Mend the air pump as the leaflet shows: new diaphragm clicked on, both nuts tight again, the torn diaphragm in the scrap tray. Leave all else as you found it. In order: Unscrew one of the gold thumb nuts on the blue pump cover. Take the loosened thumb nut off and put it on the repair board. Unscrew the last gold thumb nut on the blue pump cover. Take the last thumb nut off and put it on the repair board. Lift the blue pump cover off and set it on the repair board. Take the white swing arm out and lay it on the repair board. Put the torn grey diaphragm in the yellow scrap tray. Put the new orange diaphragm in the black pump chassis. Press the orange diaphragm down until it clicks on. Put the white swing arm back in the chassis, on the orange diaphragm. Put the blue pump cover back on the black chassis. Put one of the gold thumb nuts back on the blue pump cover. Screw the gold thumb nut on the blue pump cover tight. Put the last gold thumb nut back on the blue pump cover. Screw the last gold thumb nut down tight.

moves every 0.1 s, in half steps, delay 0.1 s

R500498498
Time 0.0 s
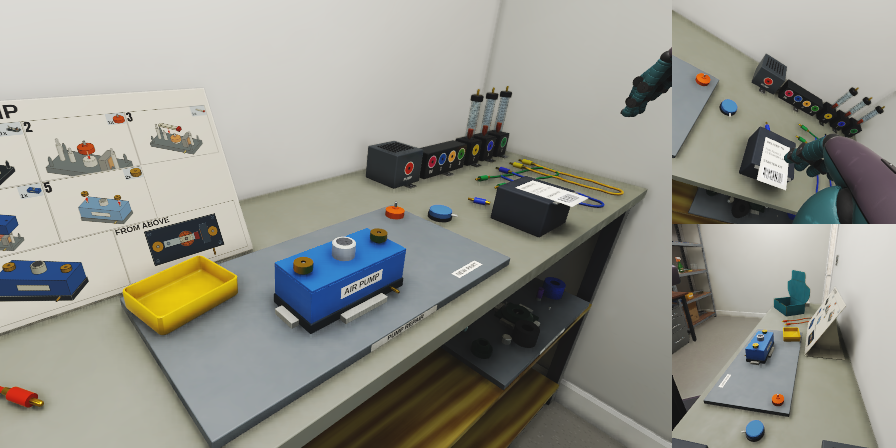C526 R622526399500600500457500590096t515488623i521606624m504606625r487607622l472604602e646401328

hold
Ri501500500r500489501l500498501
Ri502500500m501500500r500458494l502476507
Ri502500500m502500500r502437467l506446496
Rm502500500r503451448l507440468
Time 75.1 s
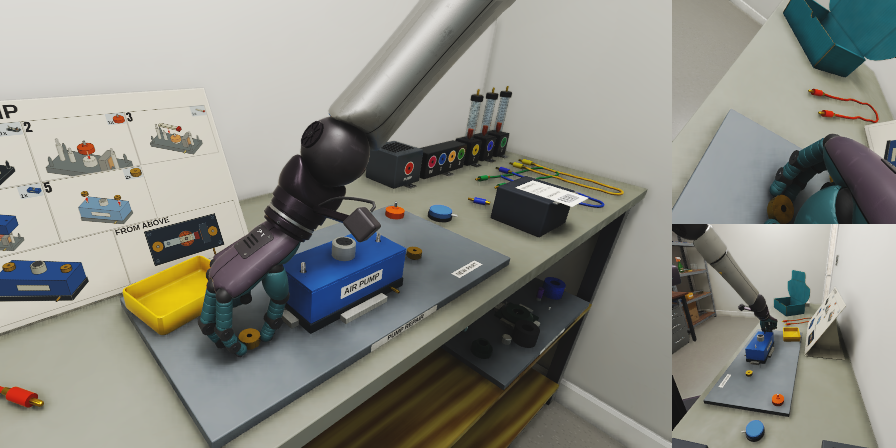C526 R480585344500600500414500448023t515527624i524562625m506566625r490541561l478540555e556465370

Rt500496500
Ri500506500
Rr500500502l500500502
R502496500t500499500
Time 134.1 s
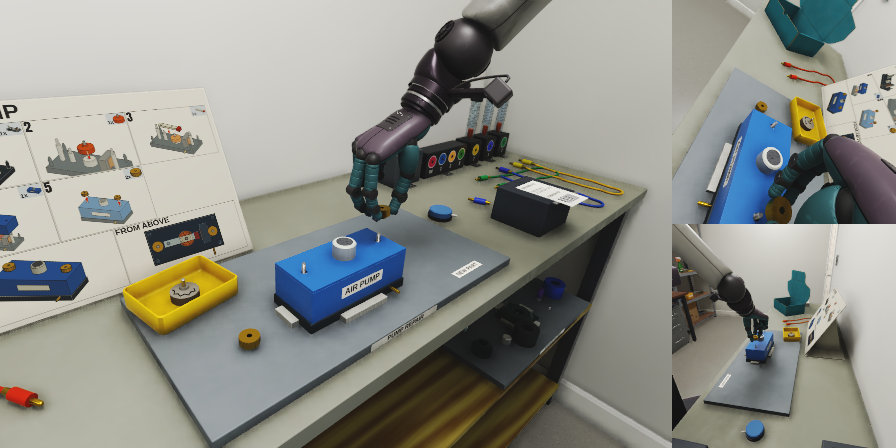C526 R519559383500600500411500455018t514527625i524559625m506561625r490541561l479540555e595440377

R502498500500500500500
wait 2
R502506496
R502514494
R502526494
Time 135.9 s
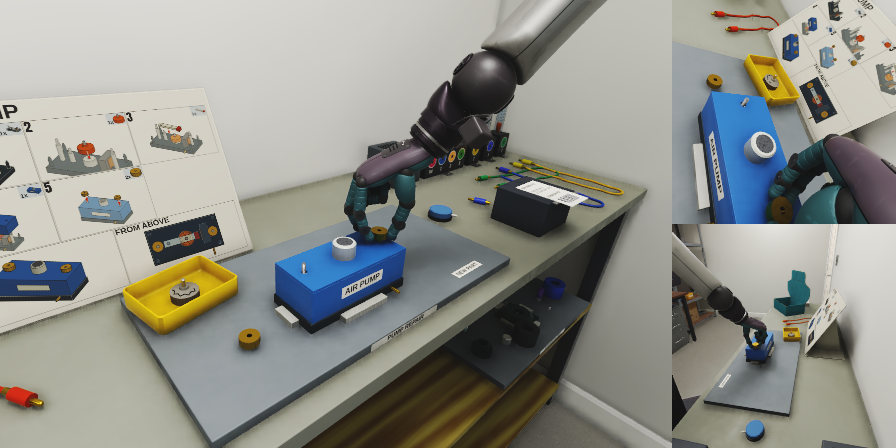C526 R519568382500600500401500510018t513527625i523558625m506561625r490541561l479540555e600446380

Rt503508498r499501499l500500499
Rm500495498
R502500498t502506498m500496498
Rt501505499
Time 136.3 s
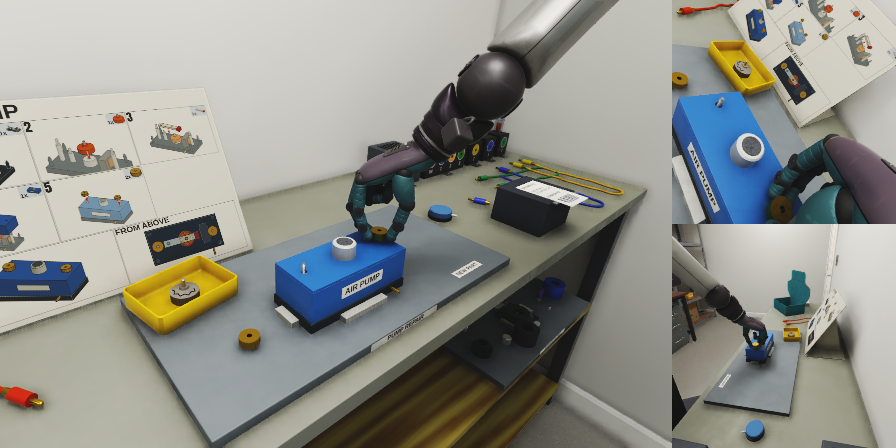C526 R519568383500600500404500529018t514527624i524559626m506561625r490542560l478540554e602448381

Rl501500501
R502500498500506500500m500496499r500500501
R504498498500532500500e512520505
R504498498500564500500
R506498498500600500500
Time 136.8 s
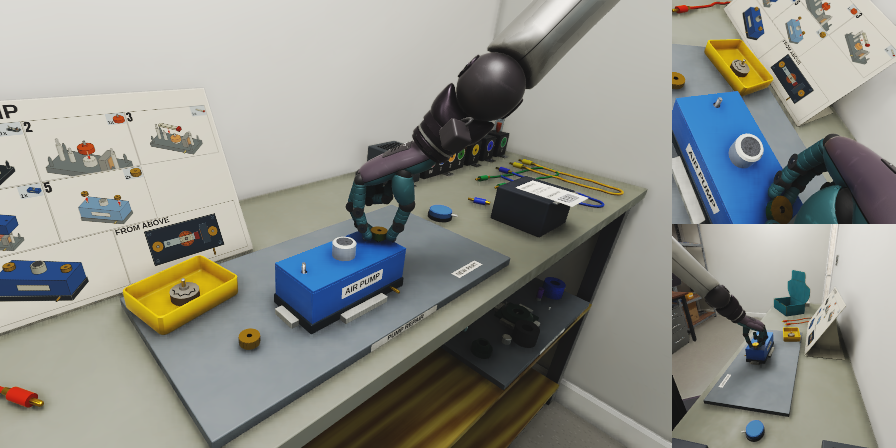C526 R519568383500600500406500533018t514527624i524559626m506561625r490542561l479540555e603448381

R506498498500626500500e473564512
R506498498500642500500
R506498498502648500500e423574506
R504498496502652498500
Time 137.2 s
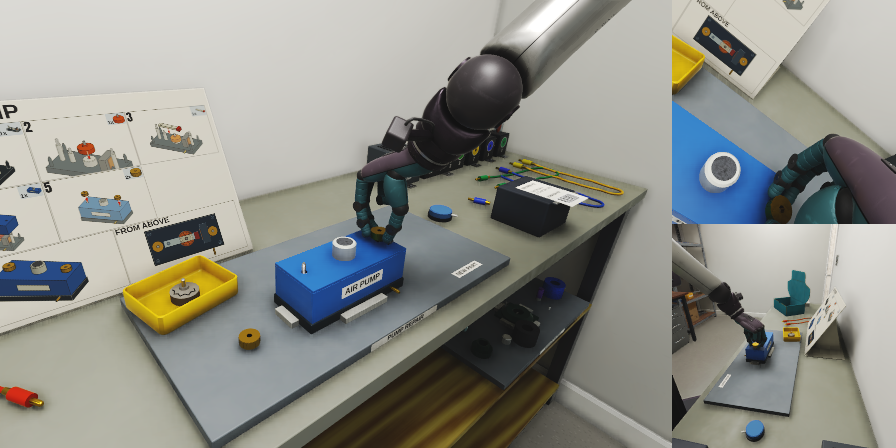C526 R519568383499600499450500587018t515527624i524559626m506562625r490542561l479540555e598460383

R504498496502652498500e404580493
R502498496500652498500
R502498496500652498500
R502498496500652498500
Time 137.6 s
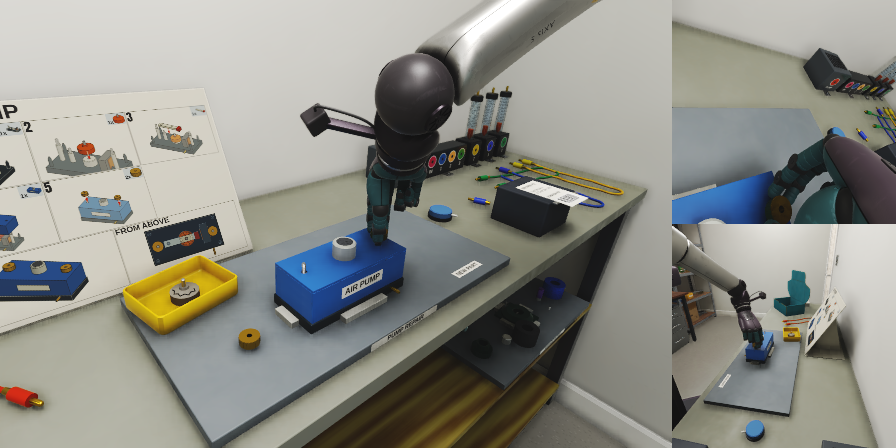C526 R519568384499600500521500598018t515527624i524559626m506562625r490542561l479540555e587469382

R502500496500652498500e430554477
R502500496498652498500e430526475
R500498496498650500500e438504477
R500496498500636500500
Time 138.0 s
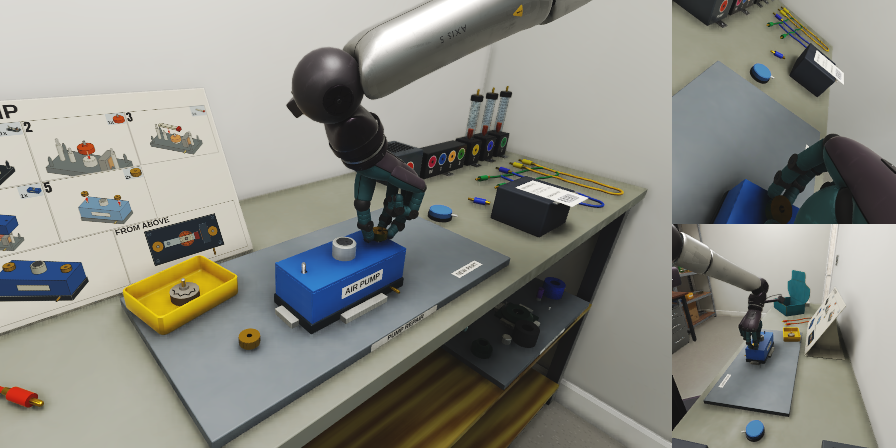C526 R520568384500600500586500550018t515527624i524559626m506562625r490542561l479540555e576478379

R500498498500616500500
R500498498500578500500
hold
hold
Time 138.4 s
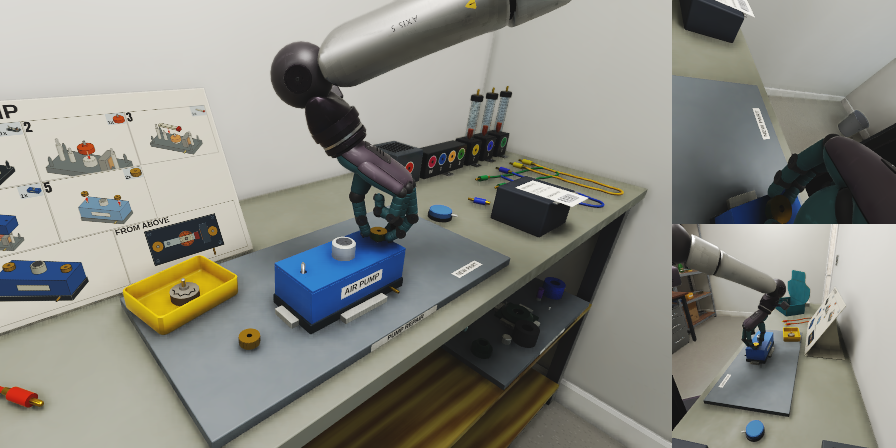C526 R520568384500600500599500486018t515528624i524559626m506562626r490542561l479540555e571480377

hold
hold
hold
R500498500500468502500t501502499i500498499m500498499
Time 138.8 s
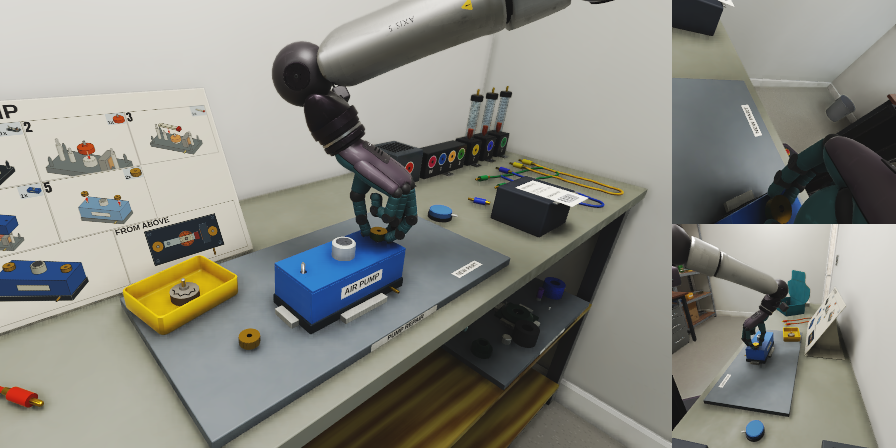C526 R520568383501600500598499479018t515528624i524559626m506562626r490542561l479540555e571480377

R498496498500434502500t500499500i500499500m500499500
R498496498500396500500t500498500i500502500m500502500
R498496498500372500500t499496500i499504500m500504500
R500496498502358500500t499494500i500511499m500508500r500500501l500500501
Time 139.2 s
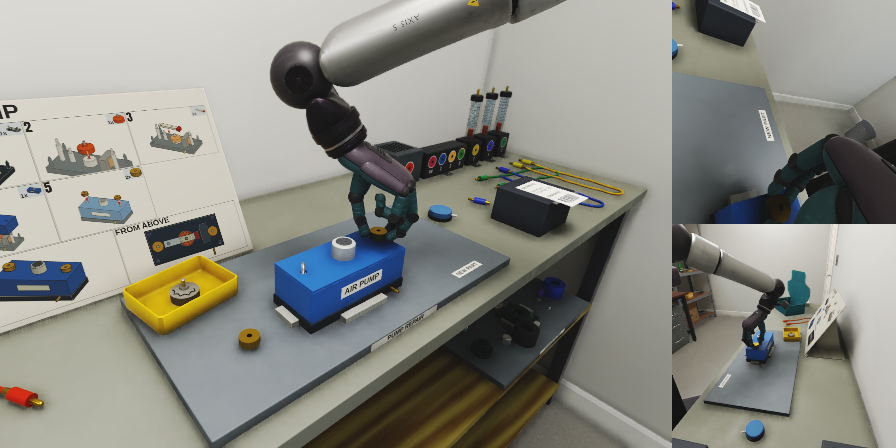C526 R520568383500600500600500505021t515526624i525561627m506563626r490542561l479540555e571477377

R502496498500352500500t500498500i499510499m500508500r500500502l500500502
R504496496500350500500i500506499m500504500
R504498496500350498500i499500500r500500502l500500502e551428512
R504498494500350500500t500501500i500498500m500499500r500500502
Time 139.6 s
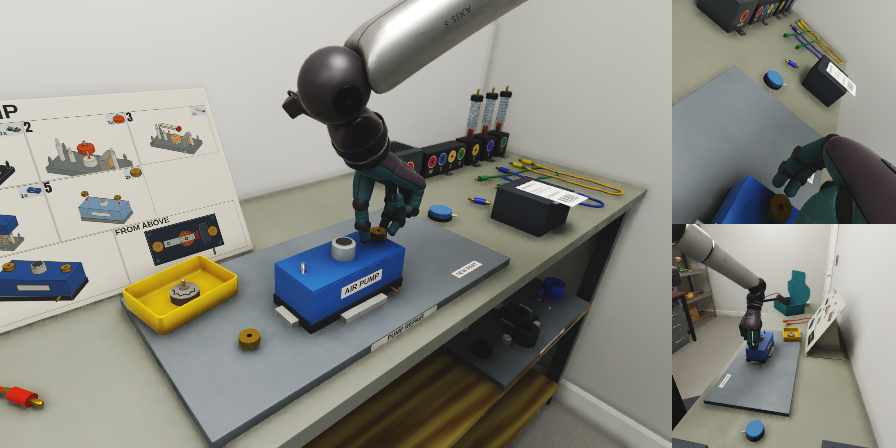C526 R519568384500600500566500575034t515523624i524572625m506571626r490542562l478540557e574466378

R504498494500350500500l500500502e575438512
R506498494500350500500r500499501
R506498494500350500500r500499501
R506498494500350500500r500499501l501499501e592446503
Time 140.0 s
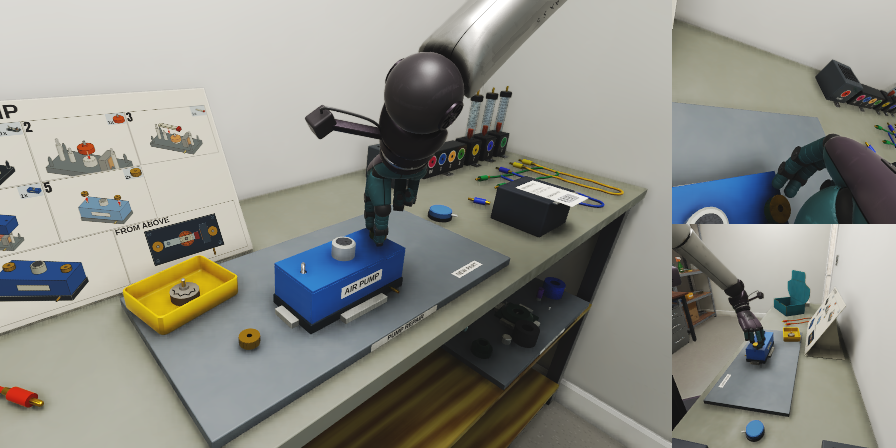C526 R519568383500600500489500599032t515524624i524570625m506570626r490541564l478540559e584455380

R506498496500350502500r500499501
R506498498500350502500
R508498501500350502500
R508498501500350500500
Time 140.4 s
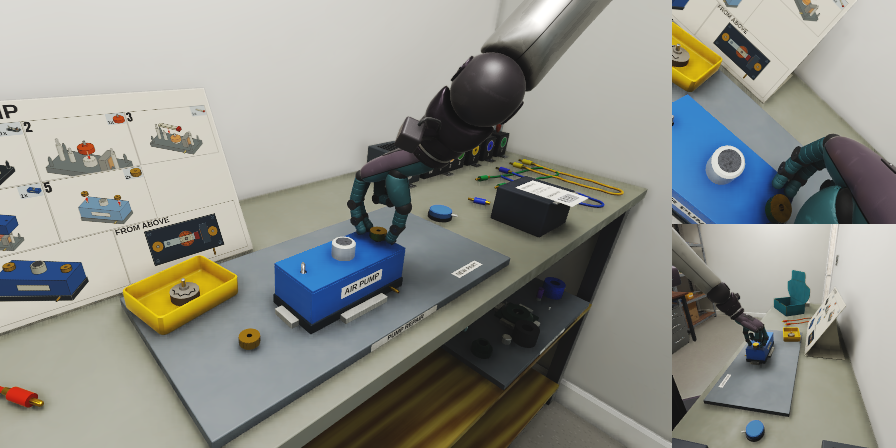C526 R519568383500600500419500559032t515524624i524570625m506570626r490540566l479539560e597447380

R510498503500350500500
R510498505500350500500e489532509
R508498507498350500500e465544509
R504498504498350500500
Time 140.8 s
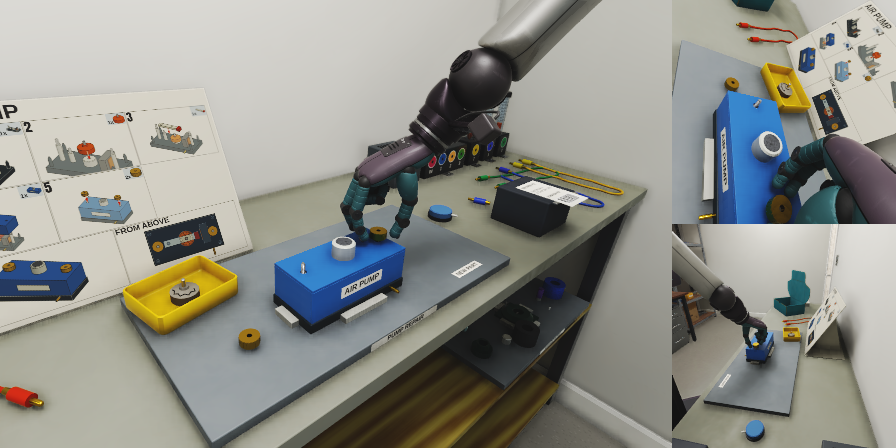C526 R520568383500600501405501470032t515524624i524570625m506570626r490540566l479539560e599449381

R502498504498354500500t500505500i500495500m500494500
R500500504498366500500
R500500504498390500500i500495500m500494500
R498500502498454500500t500504500i500495500m500499499
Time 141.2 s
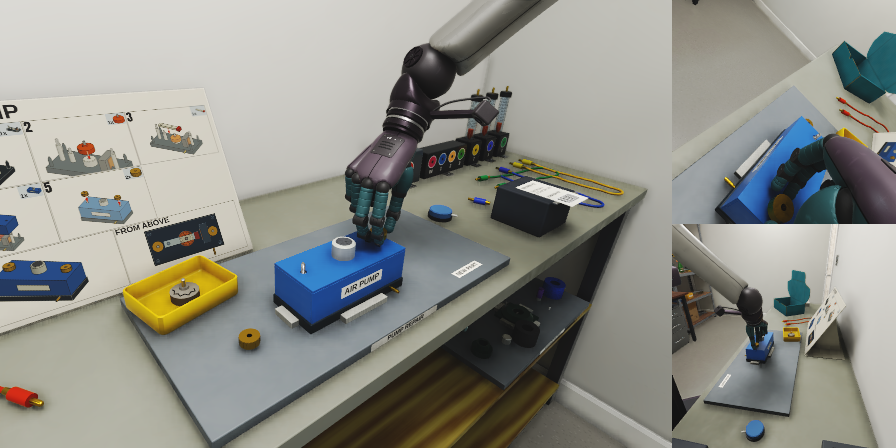C526 R520568383500600501447501415024t515527624i524566626m506566626r490540566l479539560e590455381

R500500502500522500500t500504500i500495500
R502498500500584500500t500499500i500494500
R504498500500622500500t500501500i500499500m500499500
R502498498500640500500t501504499i499498499m500497499r500500499l500500498
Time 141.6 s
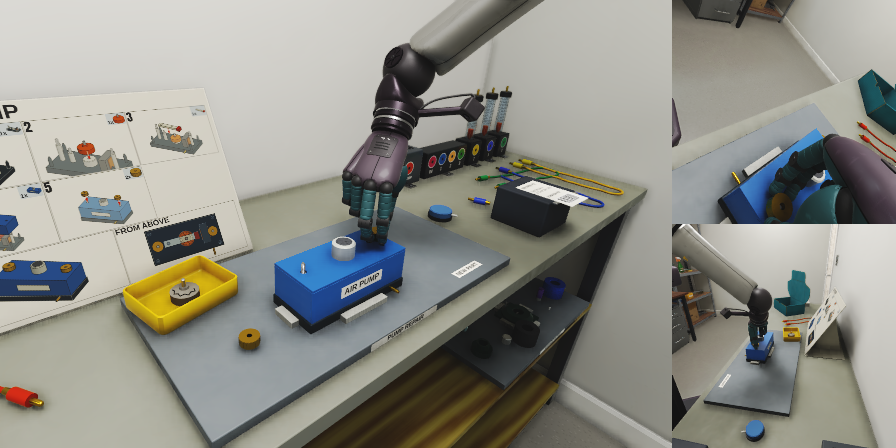C526 R520568383500600500446500416020t515529625i524561626m506566625r490540566l479539560e592455382

R502498500500648500500r500500497
R502498500500650502500l500500497
R502498500502652502500r500500497
R502498500502652500500t500504499m500498500r500501498l501501498e504480494
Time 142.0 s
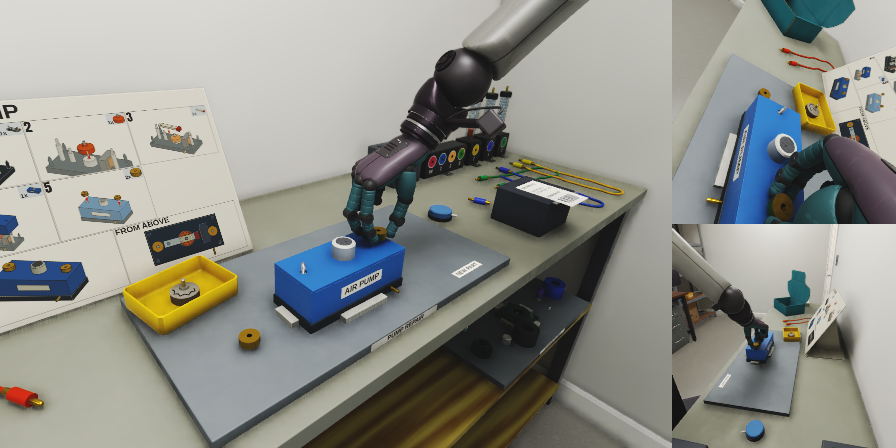C526 R520568383500600499402500481018t515530624i524561625m506565625r490540563l479539557e601447381

R504498500502650500500
R504498500502650498500r500501499l500501499
R506498500502650498500
R506498500502650498500e422542502
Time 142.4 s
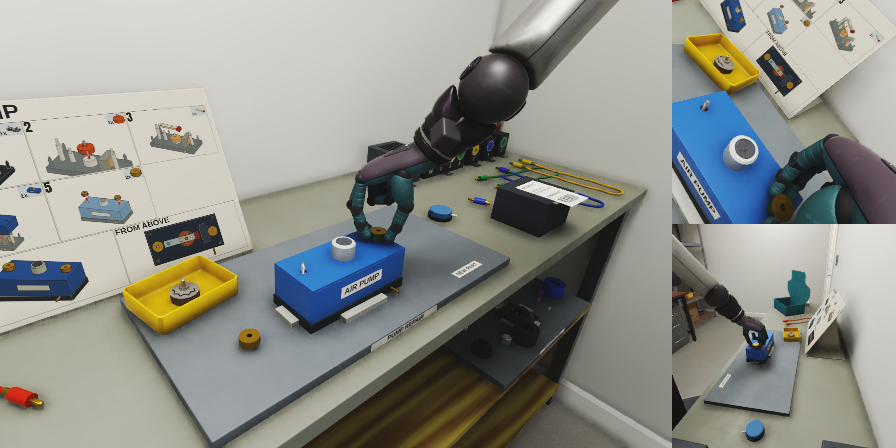C526 R519568383499600499420500560018t515530624i524561625m506565625r490541561l479540555e597449381

R506498500502650498500
R506498500502650498500
R506498500502650496500e410566491
R504498498500650496500
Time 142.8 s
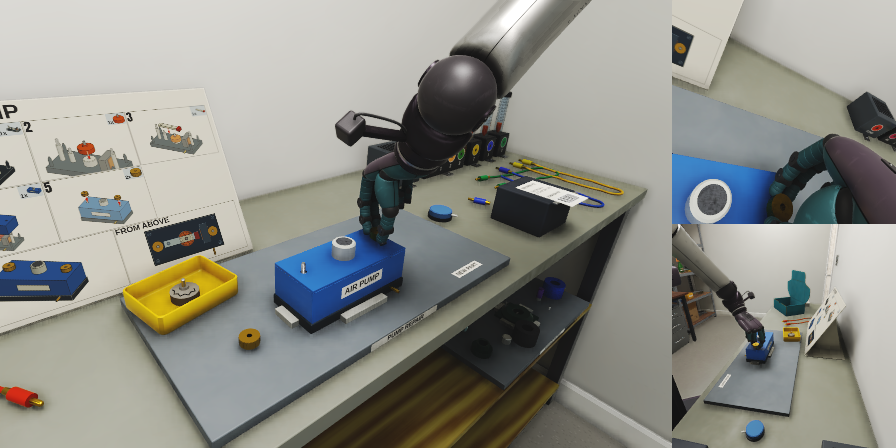C526 R519568383499600499490500600018t515530624i524561625m506565625r490541561l478540555e583457380

R504498498500650496500
R504498498500650498500
R506498496500650498500e453574488
R506498496498650498500
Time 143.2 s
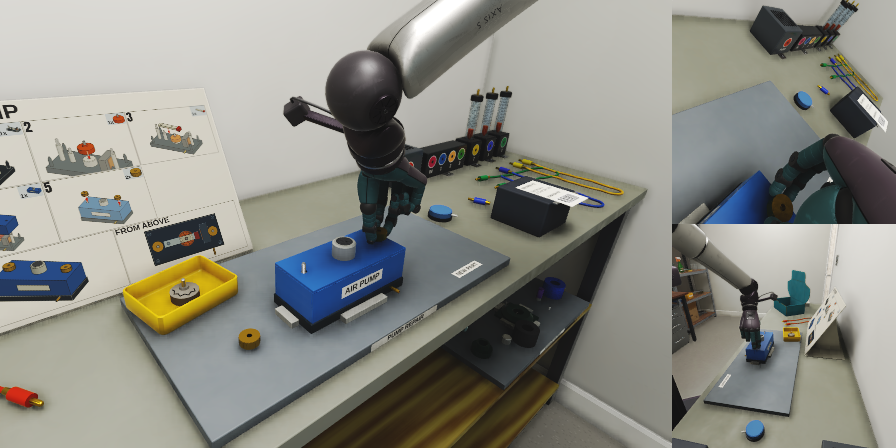C526 R519568384499600501567500574018t515530624i524561625m506565625r490541561l478540555e573468378

R506498496498648500500
R504498496498634500500
R504498496500614500500
R504498498500578500500
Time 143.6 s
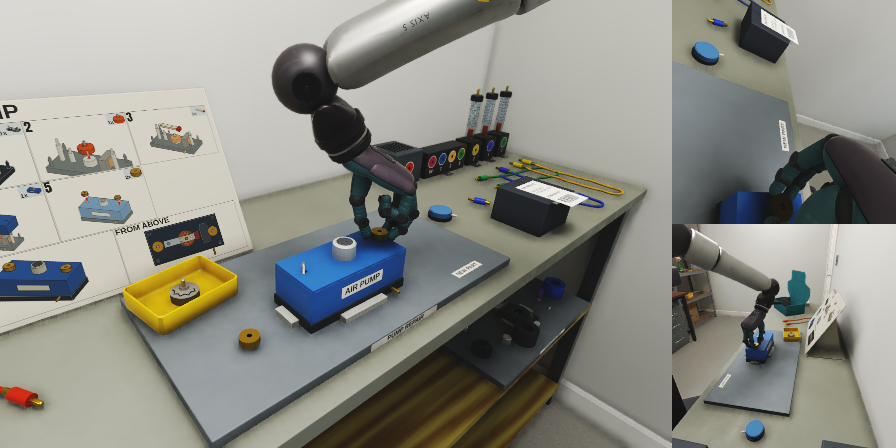C526 R519568384500600500599500513018t515530624i524561625m506565626r490541561l478540555e570476377

hold
hold
hold
Rt499503499
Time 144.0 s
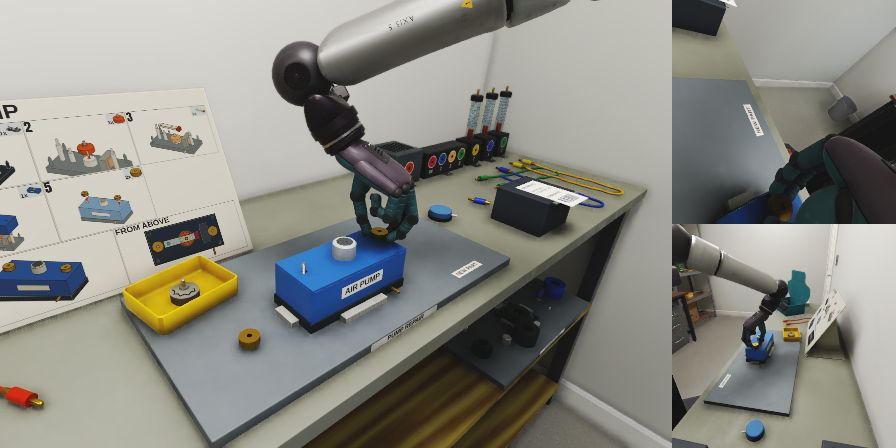C526 R520568384500600500598500479018t515530624i524562626m506565626r490541561l478540555e571479377

hold
R502498498500494500500
R500496498500468500500t500501500i500499500m500499500
R500496496500434500500t500499500i500501500m500501500
R500496496500398500500t500497500i500503500m500504500
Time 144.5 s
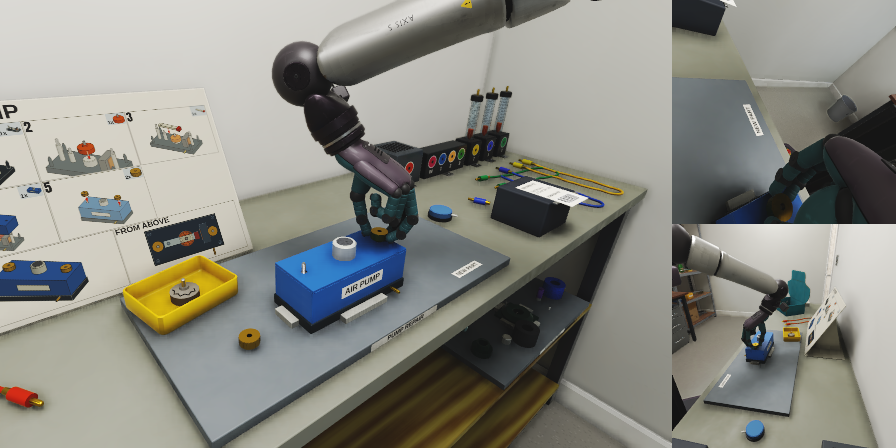C526 R520568384500600500599500486019t516529624i524562626m506565626r490541561l478540555e570478377

R500496496500372500500t499495500i500505500m500506500e506452506
R502496498500358500500i500507500m500504500r500500502l500500502
R502496498500352500500i500505500
R502498498500350500500r500500502
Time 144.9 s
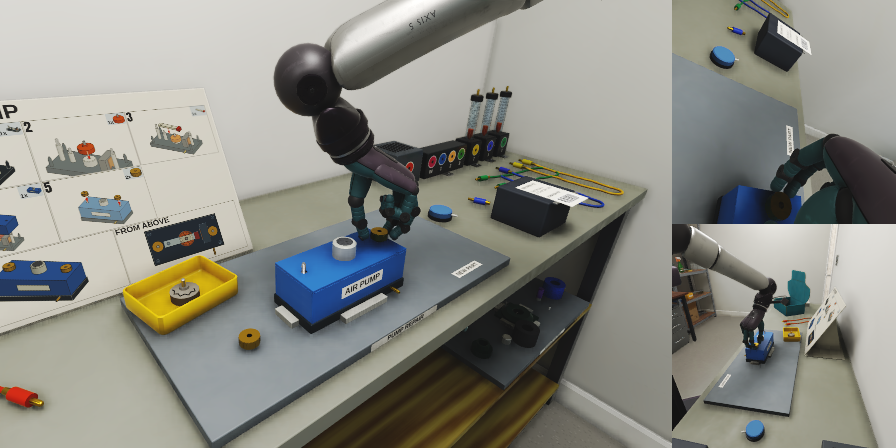C526 R519568383500600500586500551030t515525624i524569626m506570626r490541562l478540556e572469378

R504498496500350498500t500499500r500500502l500500502e549434512
R504498494502350498500i500499500r500500502
R506498494500350500500m500499500r500500502
R504498494500350500500l501499501e587434511
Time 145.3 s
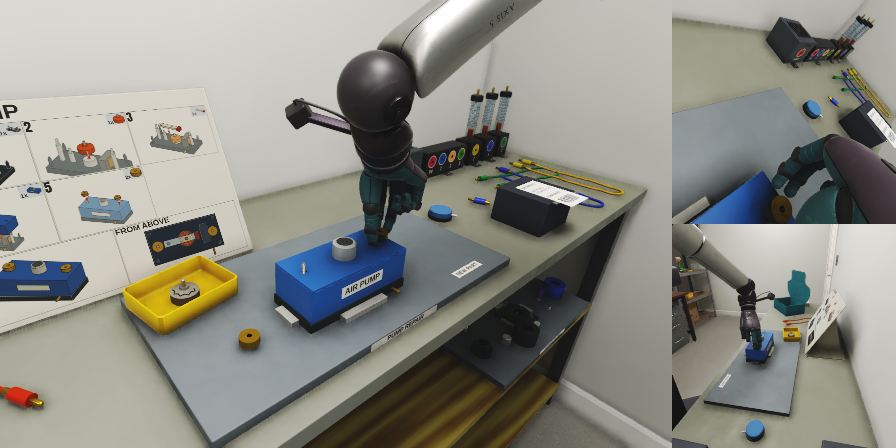C526 R519568384500600500520500598031t515524624i524570626m506570626r490541565l478540559e581458380

R506498494500350500500r500499501
R506498494500350500500e598448505
R508498495500350500500
R506498496500350502500
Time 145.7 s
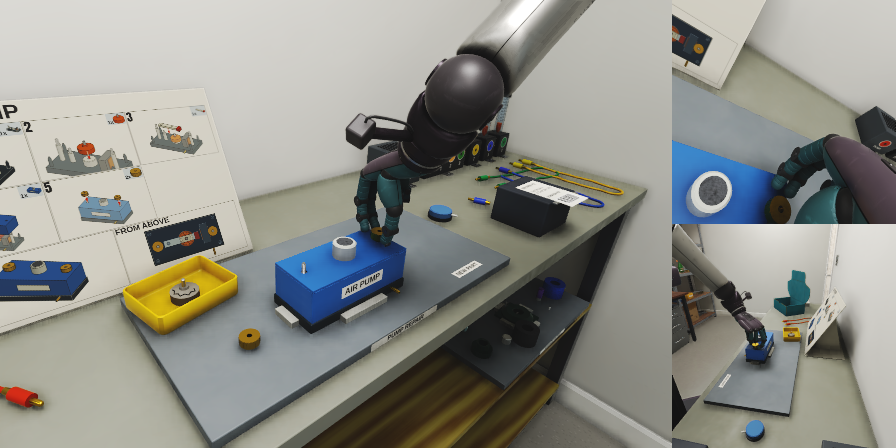C526 R519568383501600500450500587031t515524624i524569626m506569626r490540566l479539559e591451381

R506498500500350502500
R508498503500350502500
R510498503500350500500
R510498505498350500500e485528507
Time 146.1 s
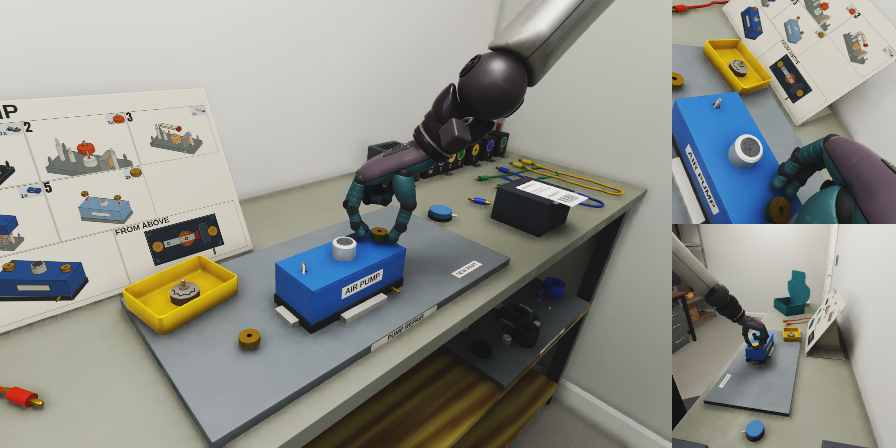C526 R519568383500600501402500522031t515524624i524569626m506569626r490540566l479539559e600446380

R508498505498350498500
R504498506498350500500
R502498504498352500500t500505500i500493500m500494500
R502500504498366500500
